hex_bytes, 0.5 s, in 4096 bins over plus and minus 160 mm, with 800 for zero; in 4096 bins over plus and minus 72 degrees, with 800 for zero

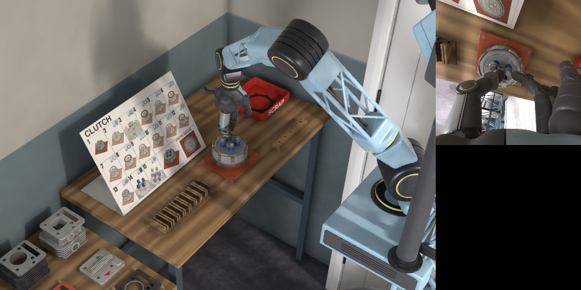R 50 1365 1698, 0 100 0, 37 0 93, 13, tips 0 -19 175, 30 107 170, 0 17 178, -30 108 169. Base. Camera 1486, 1 65 76, 100 -1 0

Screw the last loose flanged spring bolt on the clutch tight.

7FC8057FD802801237E8880080080080088F797800800800800877799800800800
